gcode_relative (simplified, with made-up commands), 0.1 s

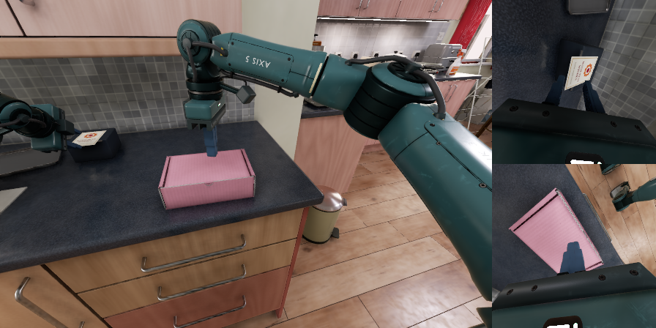R 506 -14 142, 0 1 -100, -94 34 0, 0. L 723 388 106, 76 5 -65, 65 5 76, 36. Base. Camera 117 -17 356, 82 -16 -55, -19 -98 0

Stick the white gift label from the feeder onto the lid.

T2 G91 G1 X6.4 Y0.9 Z-5.1
